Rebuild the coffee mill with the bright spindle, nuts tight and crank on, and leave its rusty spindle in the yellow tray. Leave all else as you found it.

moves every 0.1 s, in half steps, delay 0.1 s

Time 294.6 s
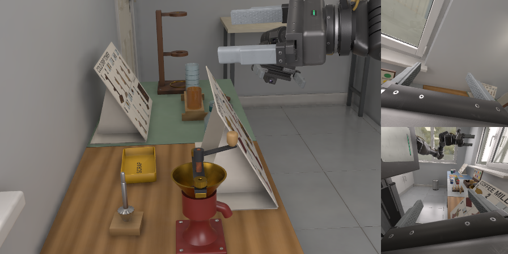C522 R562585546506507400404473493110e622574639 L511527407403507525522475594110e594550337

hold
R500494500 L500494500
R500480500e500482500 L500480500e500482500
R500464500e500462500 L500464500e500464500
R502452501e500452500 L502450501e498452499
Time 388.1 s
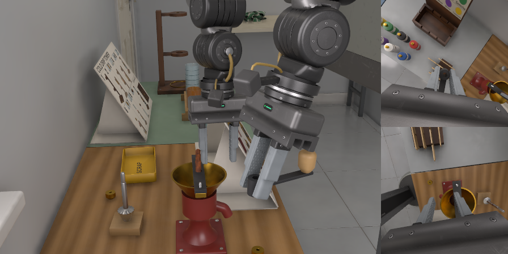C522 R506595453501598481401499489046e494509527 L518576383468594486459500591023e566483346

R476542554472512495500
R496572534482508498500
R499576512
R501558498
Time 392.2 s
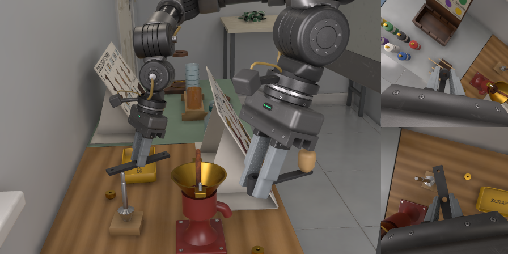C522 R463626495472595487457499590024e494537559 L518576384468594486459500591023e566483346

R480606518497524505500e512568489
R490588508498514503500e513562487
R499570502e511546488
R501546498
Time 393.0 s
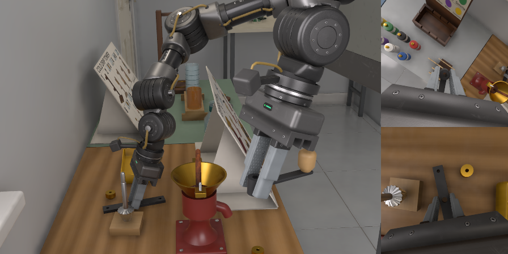C522 R459652499467594490471500596041e497552556 L518576384468594486459500591023e566483346

R503502499
hold
hold
R503476499
R505450496499494497500
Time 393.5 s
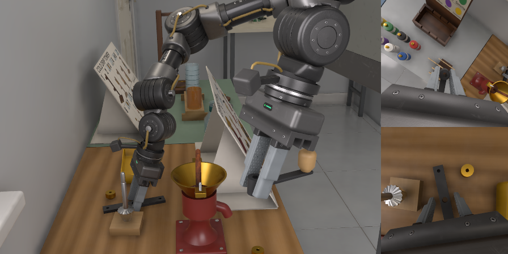C522 R460652499467594490471500596046e497551556 L518576384468594486459500591023e566483346

R515420486496476492500
R534410475493454486500
R546406464487434484500
R554414459480422484497
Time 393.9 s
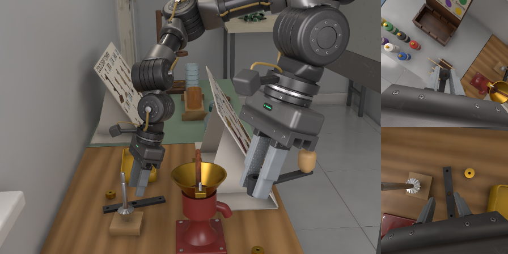C522 R464636495476595480451506587046e495539563 L518576384468594486459500591023e566483346

R560416454473416487500
R561418452467416492500
R561422449462418499500
R562428450458422501500e504482522
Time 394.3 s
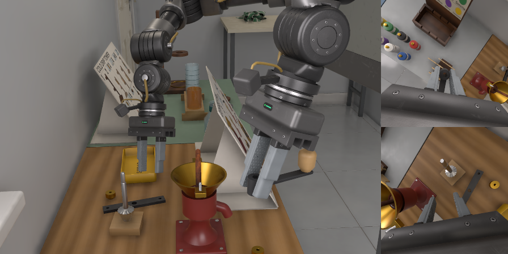C522 R476619486502590456413523543043e496532571 L518576384468594486459500591023e566483346

R565432447452426506500e505492521
R563436446447430510497
R563438446442434514500
R564438449440440517500
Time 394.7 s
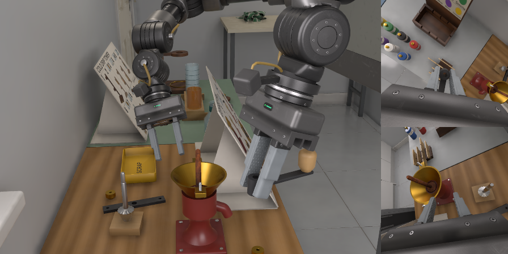C522 R489605475525572435403522487040e497532574 L518576384468594486459500591023e566483346

R554448457446452516500
R540460466458466512500
R522478481474482506500
hold
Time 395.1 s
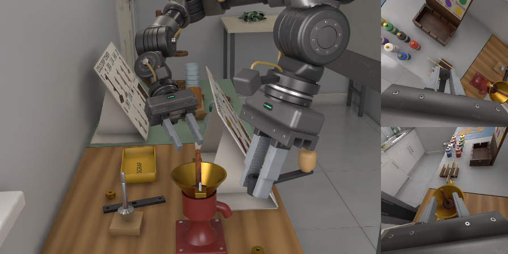C522 R499595467540552425411501454040e498536574 L518576384468594486459500591023e566483346

hold
hold
R503518495
R506538487
